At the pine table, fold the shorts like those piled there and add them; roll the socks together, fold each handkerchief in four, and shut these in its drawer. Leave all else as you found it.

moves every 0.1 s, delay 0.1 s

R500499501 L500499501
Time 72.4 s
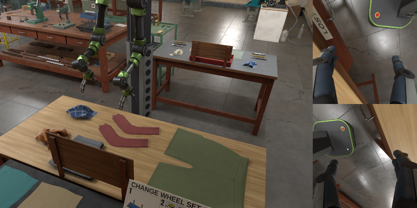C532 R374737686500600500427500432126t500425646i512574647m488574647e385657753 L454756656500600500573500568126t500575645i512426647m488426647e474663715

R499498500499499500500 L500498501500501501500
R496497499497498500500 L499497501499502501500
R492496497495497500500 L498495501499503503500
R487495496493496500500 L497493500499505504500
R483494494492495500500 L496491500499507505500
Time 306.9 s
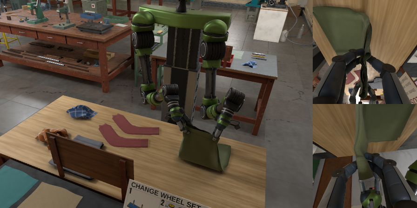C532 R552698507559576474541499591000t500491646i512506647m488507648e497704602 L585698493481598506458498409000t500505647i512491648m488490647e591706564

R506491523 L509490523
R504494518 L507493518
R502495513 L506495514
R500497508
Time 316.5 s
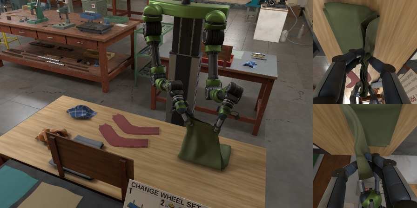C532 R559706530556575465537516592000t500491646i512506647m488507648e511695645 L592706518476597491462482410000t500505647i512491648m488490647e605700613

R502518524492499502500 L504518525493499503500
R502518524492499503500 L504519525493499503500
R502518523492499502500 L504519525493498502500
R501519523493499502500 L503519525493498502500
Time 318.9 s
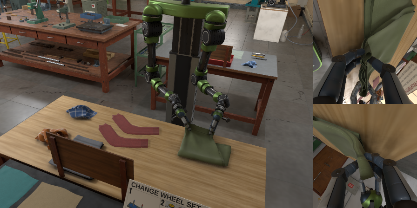C532 R564745567550562440526555579000t500491646i512506647m488507648e499709690 L598744559465581453473443423000t500506647i512491647m488491647e591706679

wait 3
Li500525487
Rt500521487i500484491m500482490 Lt500477485i500517491m500517491
Rt500499497i500505498m500503497 Lt500502496i500497498m500497498
Rt500479500i500521500m500520499 Lt500522499i500479500m500480500
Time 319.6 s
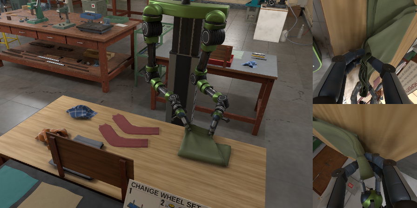C532 R564745568550562440526555579000t500491645i512506647m488508648e499709690 L598745559466581452473443423000t500506647i512491647m488491647e590706680

Rt500474500i500527500m500525499 Lt500525499i500476500m500476500
Rt500474501i500524501m500526499 Lt500527500i500477500m500476500
Rt500488500i500512500m500516499 Lt500514500i500489500m500489500
R500500501t500497500m500505500 Lt500505500i500497500m500497500
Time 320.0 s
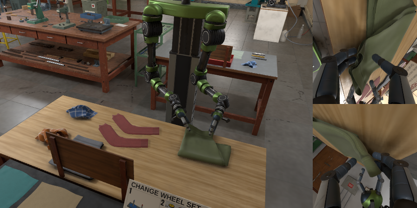C532 R564745568550562440526555579050t500465645i512532647m488533647e499709690 L598745559466581452473443423048t500532645i512468647m488467646e590706680

Rt500502500m500498500
hold
Rt500501500 Lm500501500
R500499502 L500499502
R501498504 L501498504
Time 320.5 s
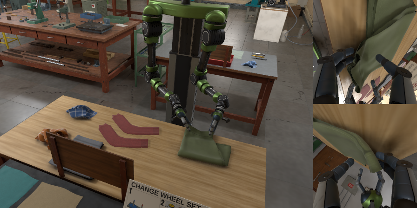C532 R564745568550562440526555579051t500466645i512533647m488534646e499709690 L598745559466581452473443423051t500534645i512467647m488466647e590706680

R501498507 L501498506
R502497509 L501498507
R502497512 L501498506
R503495513
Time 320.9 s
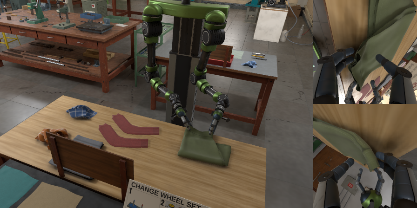C532 R565745571550562440526555579051t500466645i512533647m488534646e498710692 L598745561466581452473443423051t500534645i512467647m488466647e589705681

R502496511
hold
hold
hold
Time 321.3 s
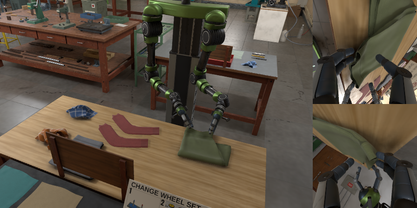C532 R565744573550562440526555579051t500466645i512533647m488534646e497710694 L599745561466581452473443423051t500534645i512467647m488466647e589705681

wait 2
R501499501502500499500 L500499501502500500500
R501499501503500499500 L500499501504500499500
R501499502505500498500 L500499501505500499500
R501500503506500498500 L500499502507500498500
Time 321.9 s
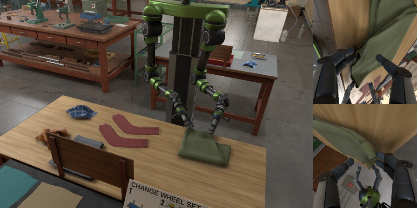C532 R565744573551563441527553580051t500466645i512533647m488534646e497710694 L599745561466582454472445421051t500534645i512467647m488466647e590705680

R502500505508500498500 L501500503508500498500
R502500508509500498500 L503500505510500497500
R504500510510499497500 L504500507511500497500
R504501512511499497500 L505500509512500497500
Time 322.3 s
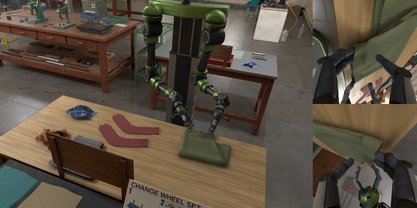C532 R566744575553567447528545585051t500466645i512533647m488534646e498710693 L599745562469587463471454416051t500534645i512467647m488467647e591706678

R505501513511499497500 L506501510512500497500
R505501515511500497500 L507501511513500497500
R505502516511500497500 L507502512513500497500
R505503519510500498500 L508502515512500497500
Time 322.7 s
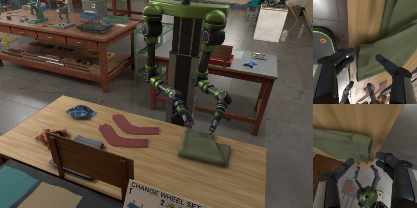C532 R568745579556571457529532590051t500466645i512533647m488534646e497710693 L602746566472593477469468410051t500534645i512467647m488467647e593707675

R505503520509499498500 L510503517510500497500
R505503522508499498500 L512503519509500497500
R504502521507500498500 L513502520508500497500
R504499518507500498500 L513499518508500498500
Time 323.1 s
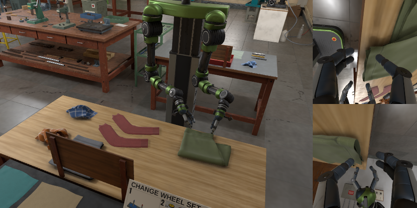C532 R570746586558574465530521593051t500466645i512533647m488534646e496710695 L605747572475596488468480407051t500534645i512467647m488467647e592707674

R504495514506500498500 L513495515507500498500
R502488509504500499500 L511488510
R501482506 L509482506
R501479503 L507478503
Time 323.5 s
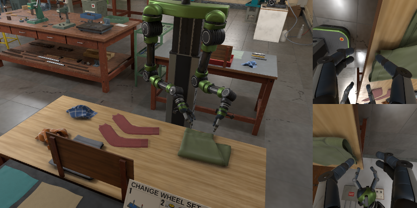C532 R571744591559575469530515594051t500466645i512533647m488534646e496709696 L610745576477597495468488406051t500534645i512467647m488467647e592707672

R500478502 L506476501
R500477502 L504475499
R500477502 L504475498
R500479502 L504477498
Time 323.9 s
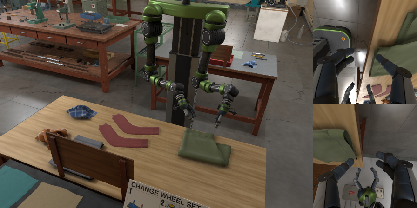C532 R571736591559575470530514594051t500466645i512533647m488534646e496710696 L612737576478597495468488406051t500534645i512467647m488467647e593708669

R500481501 L504480499
R500483501 L503482499
R500485501 L502485499
R500489501 L501488499
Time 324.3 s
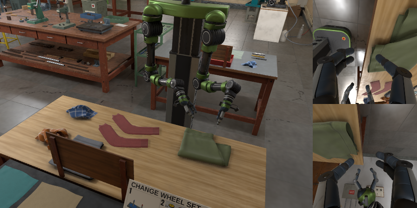C532 R571730591559575470530514594051t500466645i512533647m488534646e497710695 L613730575478597495468488406051t500534645i512467647m488467647e594709666

R500492501 L501491500
R500495501
hold
hold
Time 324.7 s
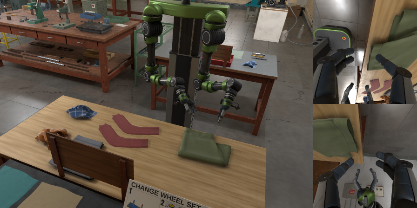C532 R571727591559575470530514594051t500466645i512533647m488534646e497710694 L613727575478597495468488406051t500534645i512467647m488467647e595709665

hold
B501500500
B507504500
B520511499
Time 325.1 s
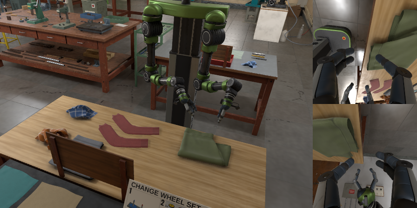C532 R571727591559575469530515594051t500466645i512533647m488534646e497710693 L613727574478597495468488406051t500534645i512467647m488467647e595709663

R500501498 B533518498
L501503494 B543523498
B548526498
L501501497501500500500 B549526498
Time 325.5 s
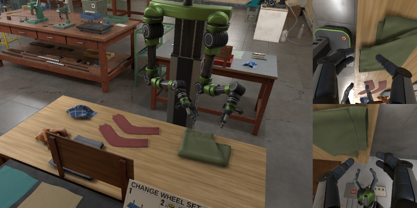C532 R573727570559575469531514594051t500466645i512533647m488534646e500710674 L615727553478597495468488406051t500534645i512467647m488467647e597709643

B544523498
B535519499
B522512499
L499497506 B509505499
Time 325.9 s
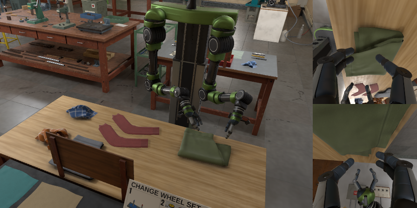C532 R575728552559575469531514594051t500466645i512533647m488534646e501710657 L617728535477597496467489406051t500534645i512467647m488467647e599709625

hold
hold
hold
hold
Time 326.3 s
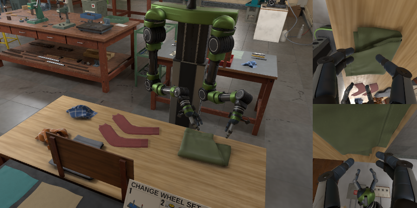C532 R575727553559575469531515594051t500466645i512533647m488534646e502710656 L617727536478597496467488406051t500534645i512467647m488467647e599709625

hold
hold
hold
hold
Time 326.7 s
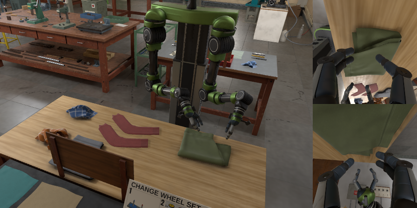C532 R575727552559575469531514594051t500466645i512533647m488534646e502710656 L617727535478597496467489406051t500534645i512467647m488467647e600709625

R499499501501500501500t500496500i500504500m500504500 L498499501500501499500t500504500i500496500m500496500
R499499499502500502500t500495500i500505500 L496499498501501498500t500505500i500495500m500495500
R498499497504500504500i500504500m500504500 L494500494501502497500m500496500
R497500497505501506500 L492500492502503497500
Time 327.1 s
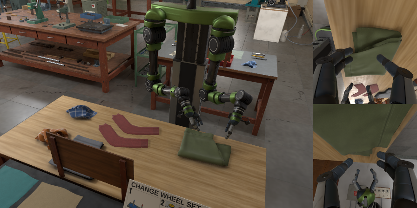C532 R575727552557577471531513594058t500462645i512537647m488537646e503710654 L616727534479598497466490407058t500538645i512463647m488463647e600709624

R495499495507501508500 L489500490503504496500
R494499493509501510500 L487500489503504495500
R493500490510501511500 L486500487503505493500
R492500488510501512500 L485501486503505493500
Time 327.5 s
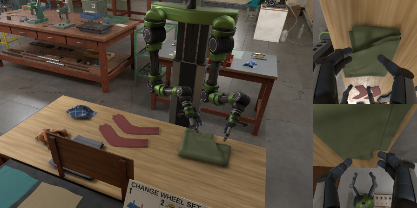C532 R573728549548585478531507595060t500461645i512538647m488538646e507709647 L612728531485599502461496408060t500539645i512462647m488463646e603709620

R490500486510501512500 L485501485504505493500
R489500484511501512500 L485502485504505493500
R489501483511501512500 L485503485504505493500
R488501482511501512500 L485503485503505493500
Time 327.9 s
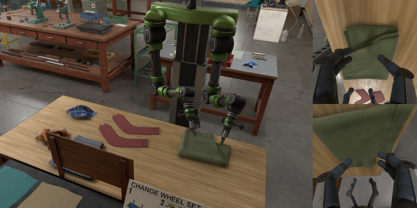C532 R569728544535593489532499595060t500461645i512538647m488538646e514707636 L607729525494600507455504411060t500539645i512462647m488462646e605710614

R488502480510501512500 L484504485503505493500
R487502479510501512500 L484503484503506493500
R487503478510501512500 L485504484504506494500
R486503477510501512500 L485504483504505494500
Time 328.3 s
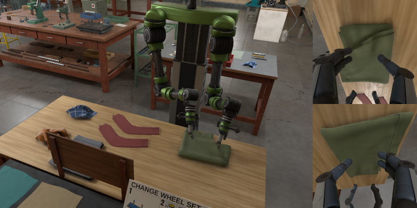C532 R564730537522598501533491594060t500461645i512538647m488538646e519702624 L602730519504599511450512414060t500539645i512462647m488462646e605709606

R486504476510501512500 L486505483503504495500
R486504476510501511500 L487506482
R486506474508501509500 L489508482500502498500
R486508474505501506500 L491509482
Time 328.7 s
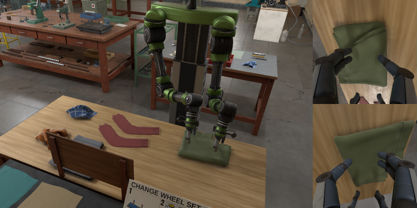C532 R559732528509599513536484592060t500461645i512538647m488538646e524696612 L598733513509599514447517417060t500539645i512462647m488462646e604708599

R488510475 L493509485
R490511478 L495507487
R493509483 L496505490
R495507489 L497503493
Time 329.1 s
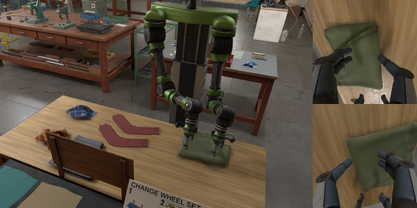C532 R555736520507599516537483591060t500461645i512538647m488538646e524692606 L596736508509599514447517417060t500539645i512462647m488462646e604708596

R497503494
L499500499
hold
hold
hold
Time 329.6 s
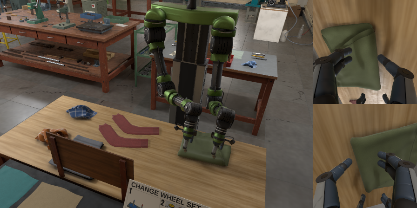C532 R555737518507599515537483591060t500461645i512538647m488538646e524691604 L595737506509599514447517417060t500539645i512462647m488462646e604707595

R499502501t500502500i500498500m500498500 L498502501t500498500i500502500m500502500
R498505501t500508499i500494499m500494500 L497505500t500492499i500506499m500506499
R497510500t500503500i500498500m500498500 L495509500t500497500i500502500m500502500
R496513500t500509498i500493499m500493499 L494512499t500491499i500507499m500507499
R496516500t500498500i500501500m500501500 L494515499t500502500i500499500m500498500
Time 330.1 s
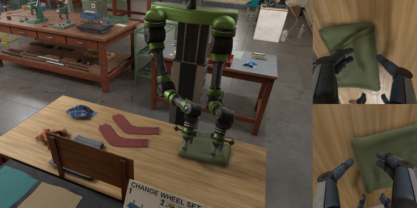C532 R554739518507599515537483591051t500466645i512534646m488534646e524692605 L594739506509599514447517417052t500534645i512466646m488466646e603707595

R497517501 L495517500
R498517501t500495501 L497517500t500505501m500497501
R499517501 L499517501499500501500
R499517501 L500518501
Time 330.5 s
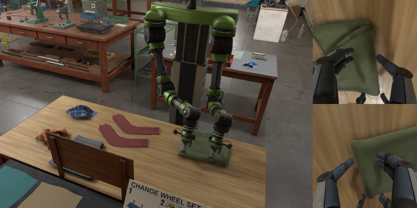C532 R553745518507599515537483591053t500464645i512534646m488535646e523692605 L593745505509599514447517417054t500536645i512466646m488465646e603708596

R499516501 L500517502
R499513501 L499514502
R499510501 L499510501
hold
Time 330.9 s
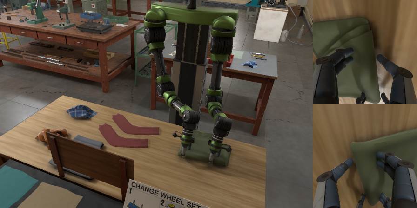C532 R553751518507599515537483591054t500464645i512535646m488535646e523692605 L593751506508599514447516417055t500537646i512465646m488465647e603708598

R500502501
hold
hold
hold
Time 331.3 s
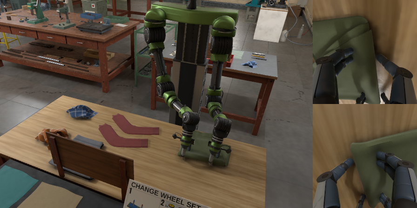C532 R553752517507599515537483591054t500464645i512535646m488535646e523692605 L593752505508599513447516417055t500537646i512465646m488465647e603708598

R500500503t500505500i500496500m500495500 L500500502t500495500i500505501m500505500
R500500504 L501500503
R500500505t500505500i500496500 L501500504500500499500t500495500i500505500m500505500
R501500504t500505500i500496500m500495500 L502499504t500495500i500506500m500505500
R501500504t500505500i500496500m500495500 L501500504t500494500i500506500m500506500
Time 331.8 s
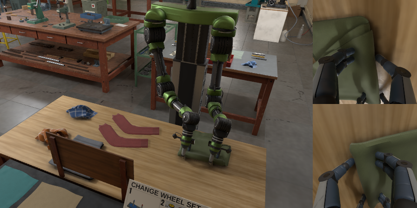C532 R553752518507599515537483591046t500468645i512531646m488531646e523693606 L593752506509599513447516417046t500532646i512469647m488469647e604708599

R501500504501500500500t500505500i500496500m500495500 L502500504501500500500t500494500
R501500505t500505500i500496500m500495500 L502500504t500494500i500506500m500506500
Rt500505500i500496500m500495500 L502500504t500494500i500506500m500506500
R501500505t500505500i500496500m500495500 L501500504501500499500t500494500i500506500m500506500
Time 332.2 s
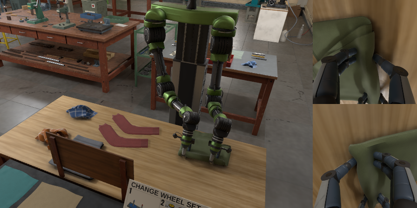C532 R554752519507598516537483591036t500474645i512527646m488526647e523693606 L594752507509599514447517417034t500526646i512475647m488474647e604708599

R501500505501500500500t500505500i500496500m500495500 L501500504t500494500i500506500m500506500
R501500505t500505500i500496500m500495500 L501500504t500493499i500507499m500506499
R500500504t500506500i500496501m500495500 L502501504501500499500t500493499i500507499m500507499
R500501504501500499500t500506500i500496501m500495500 L502501504t500493499i500507499m500507499
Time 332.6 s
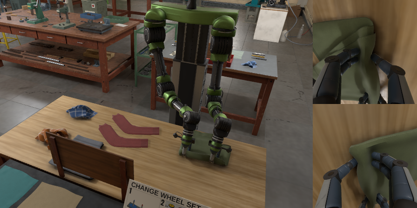C532 R555752521507598517537482591028t500477646i512523646m488522647e523693607 L595752508510598515447518417024t500521646i512481647m488479647e604708599

R500501505502500499500t500506499i500495500m500494499 L502501504501500499500t500498500
R500501505502500499500t500502499i500494499m500494499 L502501505502500499500i500506500m500506500
R500501505502500499500i500494499m500494499 L502501505502500499500i500506500m500506500
R501501504503500499500i500494500m500495500 L502501504503500498500t500499499i500506500m500506500
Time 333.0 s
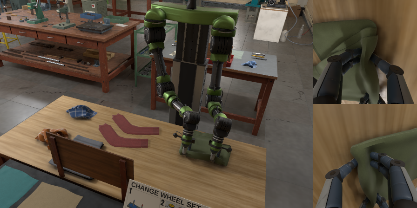C532 R555752522508598519537480591022t500479646i512519647m488518647e523693607 L595752509511598517447520417018t500520646i512486647m488484647e604708599

R500502504503500499500i500495500m500495500 L502502504i500506499m500506499
Rt500502499i500495500m500495500 L501502503502500498500i500507499m500506499
Ri500494500m500494500 Lm500506499
Rt500502499i500494499 Lt500498500i500506500m500506500
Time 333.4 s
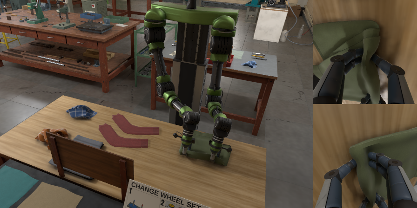C532 R555752522509597521536477590020t500477646i512515647m488515647e523693606 L596752510513597519448523418015t500521646i512490647m488488647e604708599

Rt500501499i500493499m500493499 Li500507499m500506499
R499502502t500501500i500493499m500493499 Lt500498499i500507499m500507499
Ri500493499m500498499 Lt500496499i500504499m500504499
Rt500501500i500493499 Lt500485494i500511494m500511495
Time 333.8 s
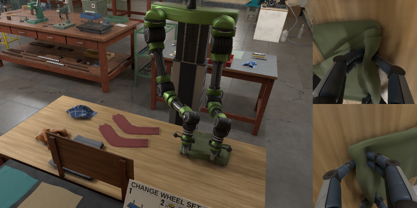C532 R555752523509597521536477590020t500475646i512512648m488512648e523693606 L596752510513597520448523418015t500523646i512492648m488490648e604708598

R499502501t500512496i500490496m500490496 Lt500475489i500519490m500519491
Rt500523491i500482491m500481492 Lt500469484i500524486m500524487
Rt500531485i500476487m500475488 Lt500473486i500522488
Rt500526487 Lt500474487
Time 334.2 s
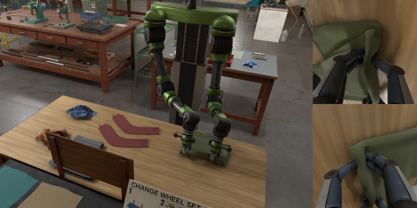C532 R555752522509597521536477590007t500484643i512507646m488508646e523693606 L596752510513597520448524418005t500516643i512495646m488494646e603708598

Rt500522489
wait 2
L500501501
R499501501
R499500501 L501500501
L501499501
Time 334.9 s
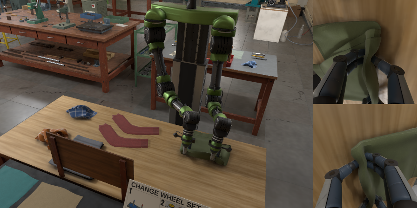C532 R556752523509597522536477590006t500485642i512507646m488508646e523693606 L596752510513597520448524418005t500516643i512495646m488494646e603708598

R498500501
R498499501 L500499501
L500499501
L500498501
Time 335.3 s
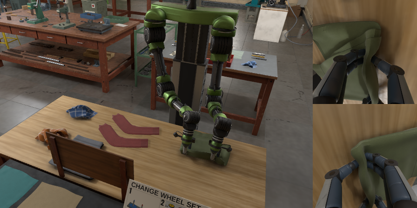C532 R556751523509597522536476590006t500485642i512507646m488508646e523693606 L596751510513597520448524418005t500516643i512495646m488494646e603708598

R499499500 Lm500520489
hold
R498498501 L500498501
R498497501 L500497501
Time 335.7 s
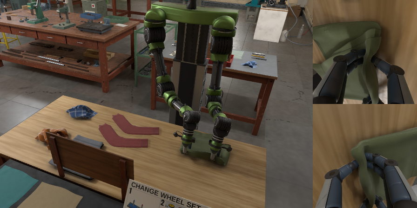C532 R556751523509597522536476590005t500485642i512507646m488507645e523693606 L596751510513597520448524418004t500516643i512495646m488494646e603708598

R499496502 L501495501
R499494502 L501493502499500501500
R500490504499500501500 L501490504
R500485506498500501500 L502486506498500501500
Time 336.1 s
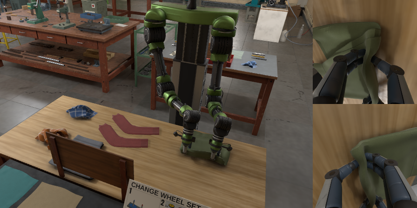C532 R556750523509597522536477590005t500485642i512507646m488507645e523693607 L596749510513597519448523418004t500516643i512495646m488494646e604708599

R501483507497500501500 L502483507497500502500
R501482507497500501500 L502481507497500502500
R501481507497500501500 L502481507497500502500
R501481507497500501500 L502481506
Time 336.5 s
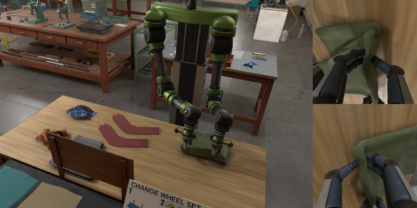C532 R556744525508598518536480591005t500485642i512507646m488507645e523695609 L597744512510598517447520417004t500516643i512495646m488494646e604709601

R501481507497500501500 L502482506497500501500
R501482506497500501500 L502482507497500501500
R501484506498500501500 L502484506
R501488505498500501500 L502487505498500501500
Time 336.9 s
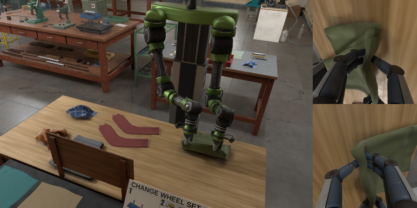C532 R557738527506599515537484592005t500485642i512507646m488507645e523696612 L597738514509599513447516417004t500516643i512495646m488494646e604709603

R500492504 L501491503499500501500
hold
R499498501
hold
